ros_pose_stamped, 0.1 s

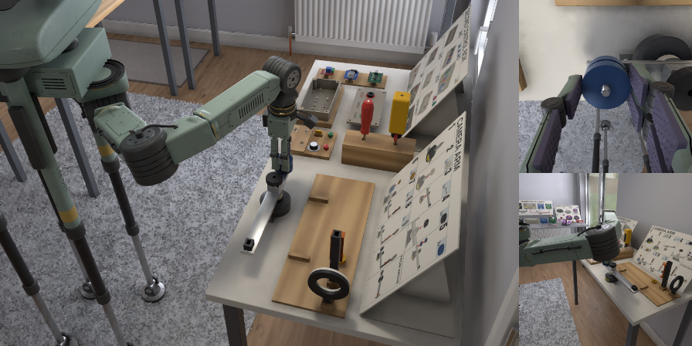R 675 -4 102, 0 0 -100, -17 -98 0, 46. Base. Camera 810 -1052 975, -14 74 -66, 99 14 -5
pose: {position: {x: 0.6751, y: -0.0043, z: 0.1016}, orientation: {x: -0.996, y: 0.088, z: 0.001, w: 0.000}}
gripper: {position: 0.0462}
base: {forward: 0.0000, left: 0.0000, turn_left: 0.000}

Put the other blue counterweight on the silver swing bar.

pose: {position: {x: 0.6751, y: -0.0043, z: 0.0971}, orientation: {x: -0.996, y: 0.088, z: 0.000, w: 0.000}}
gripper: {position: 0.0346}
base: {forward: 0.0002, left: -0.0001, turn_left: 0.000}
